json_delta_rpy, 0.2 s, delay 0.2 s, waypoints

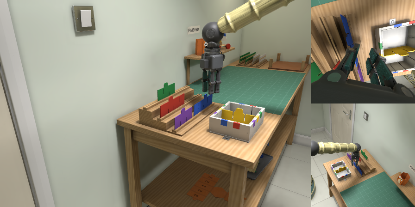R 832 -27 131, -2 -1 -100, -99 -16 2, 30. Camera -50 469 441, 90 -25 -35, -28 -96 -3

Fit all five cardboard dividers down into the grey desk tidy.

{"arm": {"position": {"x": 38.1, "y": 11.6, "z": -10.8}, "rotation": {"roll": 0.1, "pitch": -0.6, "yaw": 25.7}}}
